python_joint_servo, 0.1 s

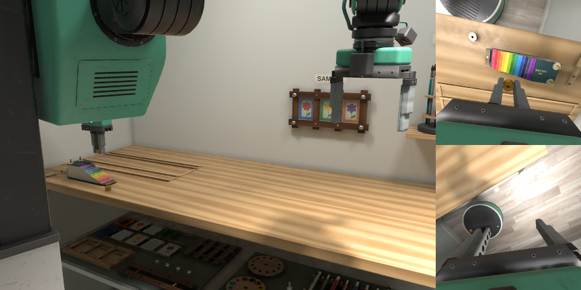R joints 0 125 -20 132 -72 53 -151, 362 -449 321, 0 0 -100, 0 -100 0, 110. L joints 51 101 -93 125 70 -52 48, 285 518 116, 1 0 -100, -30 95 0, 20. Torso joints 820. Base. Camera -257 -757 424, 64 73 -22, 75 -66 -1
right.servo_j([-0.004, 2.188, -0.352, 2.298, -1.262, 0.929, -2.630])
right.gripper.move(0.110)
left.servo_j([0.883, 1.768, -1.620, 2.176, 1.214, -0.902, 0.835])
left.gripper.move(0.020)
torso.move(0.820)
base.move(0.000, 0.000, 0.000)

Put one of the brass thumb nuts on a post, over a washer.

right.servo_j([0.000, 2.190, -0.352, 2.298, -1.256, 0.933, -2.634])
left.servo_j([0.917, 1.846, -1.666, 2.069, 1.337, -0.846, 0.612])
left.gripper.move(0.012)
torso.move(0.818)
